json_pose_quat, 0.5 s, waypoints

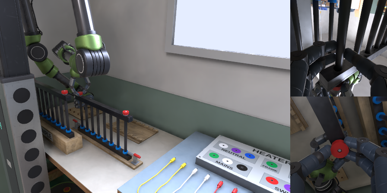R 190 -56 249, 0 0 -100, -95 32 0, 16, tips 0 -17 144, 12 16 146, -12 15 146. L 192 -50 175, -76 -65 0, 65 -76 0, 8, tips 0 15 145, 12 -10 146, -12 -10 147. Base. Camera -420 -995 619, 73 59 -34, 64 -77 3
{"right": {"position": [0.190, -0.056, 0.249], "rotation": [0.001, 0.583, -0.812, -0.002], "gripper": 0.016, "thumb": [0.000, -0.017, 0.144], "index": [0.012, 0.016, 0.146], "middle": [-0.012, 0.015, 0.146]}, "left": {"position": [0.192, -0.050, 0.175], "rotation": [0.247, 0.663, 0.245, -0.663], "gripper": 0.008, "thumb": [0.000, 0.015, 0.145], "index": [0.012, -0.010, 0.146], "middle": [-0.012, -0.010, 0.147]}, "base": [0.000, 0.000, 0.000]}

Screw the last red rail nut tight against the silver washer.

{"right": {"position": [0.190, -0.055, 0.250], "rotation": [0.002, 0.454, -0.891, 0.003], "gripper": 0.002, "thumb": [0.000, 0.006, 0.133], "index": [0.012, 0.000, 0.139], "middle": [-0.012, -0.002, 0.139]}, "left": {"position": [0.193, -0.050, 0.175], "rotation": [0.244, 0.664, 0.247, -0.663], "gripper": 0.000, "thumb": [0.000, -0.006, 0.135], "index": [0.012, 0.010, 0.136], "middle": [-0.012, 0.014, 0.134]}}
